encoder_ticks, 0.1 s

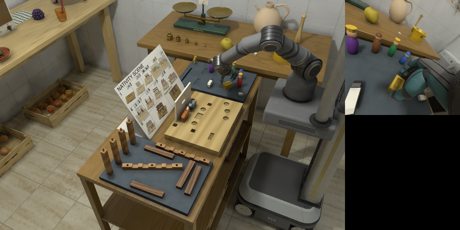R joints -49 45 -44 109 -7 53 143, 431 -44 71, 22 -14 -97, -55 -84 0, 54, tips 13 6 104, 18 72 105, 3 73 105. Torso joints 525. Base. Camera 35 1281 1052, 37 -65 -67, -89 -45 -5
1490,2559,1545,3293,1965,2652,3680,54,13,6,104,18,72,105,3,73,105,525,0,0,2048

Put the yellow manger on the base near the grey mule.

1490,2564,1549,3296,1968,2645,3683,54,13,6,104,18,72,105,3,73,105,525,0,0,2048
